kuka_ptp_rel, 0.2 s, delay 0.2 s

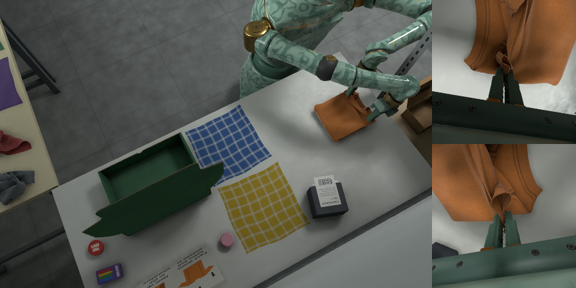R joints 120 -22 -109 33 -124 129 5, 615 36 851, -1 -35 -94, 1 94 -35, 6. L joints 121 33 -96 123 112 -78 114, 475 31 848, 13 -33 -93, 0 -94 34, 5. Torso joints 135. Base. Camera 932 -764 2210, -35 13 -93, 45 89 -5

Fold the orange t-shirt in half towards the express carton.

R: PTP_REL {A1 -0.43, A2 -0.18, A3 -0.02, A4 -0.27, A5 -0.05, A6 -0.38, A7 0.24}
R: GRIP(6.7)
L: PTP_REL {A1 -0.42, A2 1.26, A3 -0.20, A4 0.63, A5 -0.43, A6 0.09, A7 -0.67}
L: GRIP(0.0)
